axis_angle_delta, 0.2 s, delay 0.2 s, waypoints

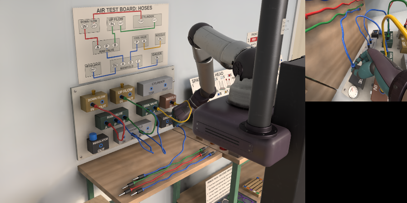R 589 -232 952, 61 -11 -78, 0 99 -14, 2, tips 16 35 124, 17 58 125, 7 45 63, -10 43 56, -22 42 51. Base. Camera -405 790 1604, 71 -61 -35, -66 -75 0

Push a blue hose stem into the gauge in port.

position: 1.9 -0.1 0.0; rotation: 0.00 -0.99 0.11 4.6; gripper: 0.0; thumb: 0.1 1.8 -0.6; index: 0.2 -1.8 -0.7; middle: 0.0 0.0 0.0; ring: 0.1 -0.1 0.0; little: 0.1 -0.1 0.0
base: 0.0 0.0 0.0
